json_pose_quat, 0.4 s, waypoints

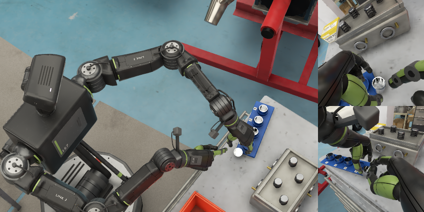R 540 239 1018, -10 66 -75, 97 24 8, 0, tips 33 78 95, 29 109 121, 6 40 64, -10 38 59, -22 38 54. L 630 318 981, -2 -9 -100, -99 -11 3, 33, tips 15 -14 124, 16 -80 125, 7 -44 74, -10 -41 66, -22 -39 60. Camera 884 -449 2719, -31 38 -87, 84 55 -5
{"right": {"position": [0.540, 0.239, 1.018], "rotation": [0.255, -0.565, -0.745, -0.247], "gripper": 0.000, "thumb": [0.033, 0.078, 0.095], "index": [0.029, 0.109, 0.121], "middle": [0.006, 0.040, 0.064], "ring": [-0.010, 0.038, 0.059], "little": [-0.022, 0.038, 0.054]}, "left": {"position": [0.630, 0.318, 0.981], "rotation": [0.041, 0.744, -0.667, 0.025], "gripper": 0.033, "thumb": [0.015, -0.014, 0.124], "index": [0.016, -0.080, 0.125], "middle": [0.007, -0.044, 0.074], "ring": [-0.010, -0.041, 0.066], "little": [-0.022, -0.039, 0.060]}}

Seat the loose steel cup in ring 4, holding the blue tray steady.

{"right": {"little": [-0.022, 0.037, 0.055]}, "left": {"position": [0.629, 0.317, 0.955], "rotation": [0.041, 0.744, -0.667, 0.026], "gripper": 0.031, "thumb": [0.015, -0.015, 0.124], "index": [0.016, -0.079, 0.125], "little": [-0.021, -0.039, 0.060]}}
